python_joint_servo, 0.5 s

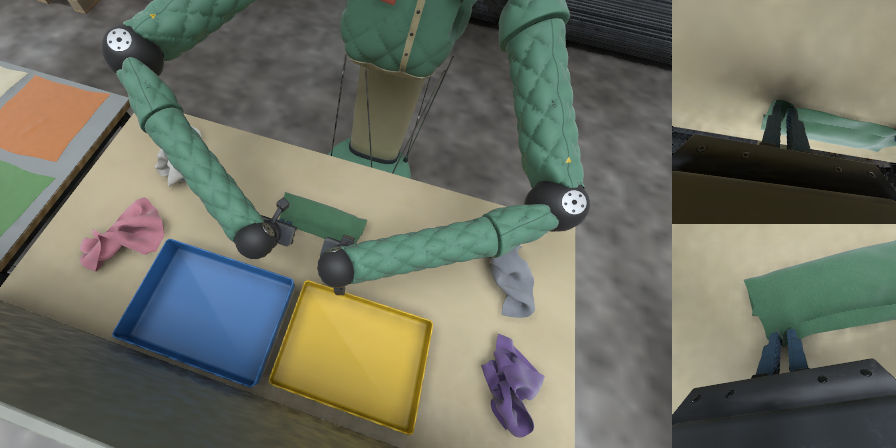R joints 79 36 -101 92 109 -92 56, 690 -141 21, -57 1 -82, 1 100 0, 12. L joints 68 29 -85 89 101 -101 61, 691 53 22, -57 0 -82, -1 -100 0, 9. Torso joints 718. Base. Camera 988 84 847, -39 -9 -92, -31 95 4
right.servo_j([1.372, 0.626, -1.756, 1.608, 1.900, -1.608, 0.971])
right.gripper.move(0.012)
left.servo_j([1.189, 0.500, -1.492, 1.558, 1.764, -1.757, 1.073])
left.gripper.move(0.009)
torso.move(0.718)
base.move(0.000, 0.000, 0.000)

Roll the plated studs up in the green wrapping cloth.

right.servo_j([1.371, 0.634, -1.755, 1.603, 1.899, -1.613, 0.959])
right.gripper.move(0.024)
left.servo_j([1.189, 0.507, -1.491, 1.554, 1.763, -1.761, 1.062])
left.gripper.move(0.024)
